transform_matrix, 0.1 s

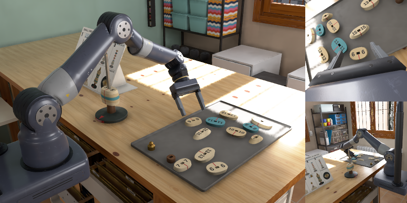R 625 -115 66, -13 -64 -75, -98 20 0, 86. Base. Camera -228 -888 647, 58 69 -43, 76 -65 -3
matrix: -0.148 -0.980 -0.132 0.625 -0.738 0.198 -0.645 -0.115 0.658 0.002 -0.753 0.066; gripper: 0.086
base: 0.000 0.000 0.000

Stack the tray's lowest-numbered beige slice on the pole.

matrix: -0.148 -0.979 -0.139 0.625 -0.734 0.203 -0.648 -0.114 0.663 0.007 -0.748 0.064
